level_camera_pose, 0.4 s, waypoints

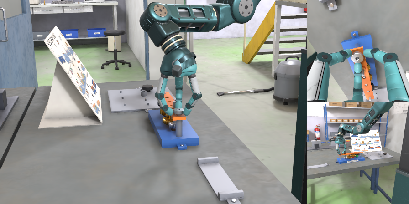R 58 330 1072, -1 100 0, -82 -1 58, 30, tips 0 -24 152, 20 12 152, -20 12 152. Camera 429, -1 28 96, 100 2 0
R514583518499600500418499558030t500500500i500500500m500500500

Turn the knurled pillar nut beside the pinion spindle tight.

R515583518499600500432500573010t500505498i494496498m508496497
